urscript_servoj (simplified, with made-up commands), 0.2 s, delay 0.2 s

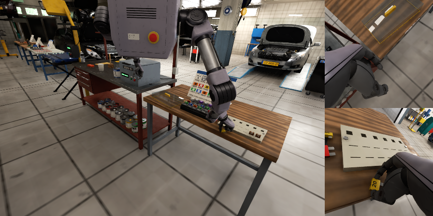R joints -39 25 84 -28 -38 116, 174 -516 10, 15 6 -99, 28 -96 -2, 13, tips 15 26 124, 22 65 125, 5 43 73, -11 40 65, -27 38 59. L joints 55 -1 32 6 -90 -46, 598 259 217, -46 34 -82, -51 65 56, 24, tips 15 -20 124, 23 -73 125, 5 -44 74, -11 -40 66, -27 -38 59. Torso joints 664. Base. Camera -784 -200 631, 88 12 -46, 16 -99 4
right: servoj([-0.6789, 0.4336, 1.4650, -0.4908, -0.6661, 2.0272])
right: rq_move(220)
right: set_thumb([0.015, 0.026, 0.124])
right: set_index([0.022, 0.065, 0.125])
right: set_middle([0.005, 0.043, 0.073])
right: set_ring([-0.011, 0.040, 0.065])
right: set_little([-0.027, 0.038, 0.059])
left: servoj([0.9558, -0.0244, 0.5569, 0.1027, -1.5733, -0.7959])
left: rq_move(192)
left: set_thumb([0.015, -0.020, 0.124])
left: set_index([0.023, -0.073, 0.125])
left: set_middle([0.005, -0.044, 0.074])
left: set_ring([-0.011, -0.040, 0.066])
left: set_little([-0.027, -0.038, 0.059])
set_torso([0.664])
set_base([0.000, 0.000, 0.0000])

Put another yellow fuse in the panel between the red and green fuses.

right: servoj([-0.6850, 0.4383, 1.4756, -0.4847, -0.6738, 2.0260])
right: rq_move(255)
right: set_thumb([0.017, 0.046, 0.119])
right: set_index([0.021, 0.049, 0.120])
right: set_middle([0.005, 0.043, 0.069])
right: set_ring([-0.011, 0.040, 0.061])
right: set_little([-0.027, 0.038, 0.055])
left: servoj([0.9553, -0.0244, 0.5593, 0.1029, -1.5753, -0.7957])
left: set_thumb([0.014, -0.019, 0.124])
left: set_middle([0.005, -0.044, 0.075])
left: set_ring([-0.011, -0.040, 0.067])
